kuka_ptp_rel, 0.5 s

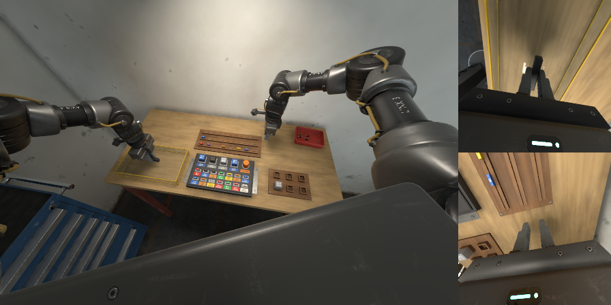R joints 91 35 -118 84 -62 1 -107, 569 -329 53, 4 -2 -100, 92 -39 4, 20. L joints 92 22 -126 78 -55 8 35, 583 249 35, 0 0 -100, 92 -39 0, 13. Torso joints 881. Base. Head -14 56. Camera 120 -17 655, 54 -14 -83, -24 -97 0

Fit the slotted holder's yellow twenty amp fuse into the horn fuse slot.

R: PTP_REL {A1 -2.00, A2 -11.96, A3 3.92, A4 -1.88, A5 -3.53, A6 0.57, A7 10.12}
L: PTP_REL {A1 -0.01, A2 -0.05, A3 0.00, A4 -0.05, A5 -0.02, A6 0.02, A7 0.01}
L: GRIP(0.0)
